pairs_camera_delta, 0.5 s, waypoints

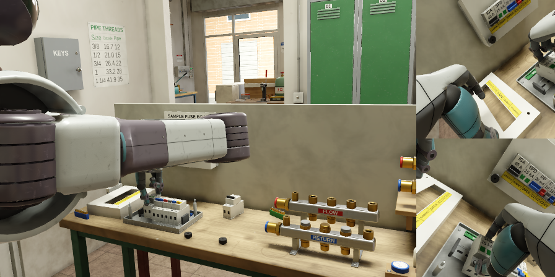R -201 210 1379, 10 97 24, 50 -26 83, 29, tips 21 25 154, 22 92 154, 9 56 79. L -392 151 1465, 5 98 19, -63 18 -75, 47, tips 21 -11 154, 21 -104 155, 8 -54 93. Base. Camera 1421, -5 -98 -19

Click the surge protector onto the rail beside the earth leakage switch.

R: position x=+1 y=+7 z=+0 rotation rx=+0.5 ry=-0.2 rz=+1.0 grip=-22 thumb thumb_x=+3 thumb_y=+27 thumb_z=-7 index index_x=+2 index_y=-20 index_z=-4 middle middle_x=+0 middle_y=+0 middle_z=+0 | L: position x=+0 y=+0 z=+0 grip=-1 thumb thumb_x=+0 thumb_y=+0 thumb_z=+0 index index_x=+0 index_y=+0 index_z=+0 middle middle_x=+0 middle_y=+0 middle_z=+0
